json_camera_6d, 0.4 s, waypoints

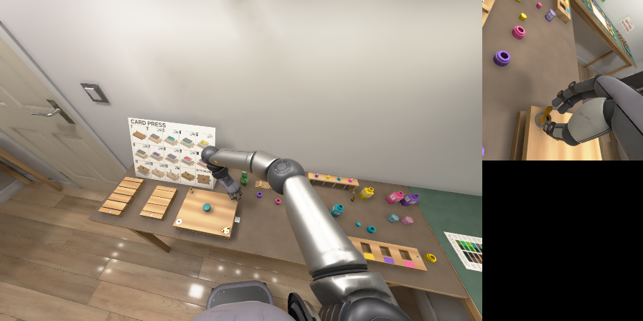R -32 141 677, 0 65 76, 71 53 -46, 20, tips 12 23 104, 20 56 105, 6 55 105, -8 34 56. Base. Head -5 49. Camera 1493, 0 -66 -75
{"arm": {"position": [-0.032, 0.141, 0.677], "rotation": [0.700, -0.538, 0.469, 0.714, 0.531, -0.456], "gripper": 0.020, "thumb": [0.012, 0.023, 0.104], "index": [0.020, 0.056, 0.105], "middle": [0.006, 0.055, 0.105], "ring": [-0.008, 0.034, 0.056]}, "base": [0.000, 0.000, 0.000], "head": [-0.088, 0.850]}

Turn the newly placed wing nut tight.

{"arm": {"position": [-0.034, 0.140, 0.678], "rotation": [-0.390, -0.690, 0.610, 0.921, -0.296, 0.254], "gripper": 0.020, "thumb": [0.011, 0.022, 0.104], "index": [0.020, 0.055, 0.105], "middle": [0.006, 0.056, 0.105], "ring": [-0.008, 0.034, 0.055]}, "base": [0.000, 0.000, 0.000], "head": [-0.087, 0.850]}
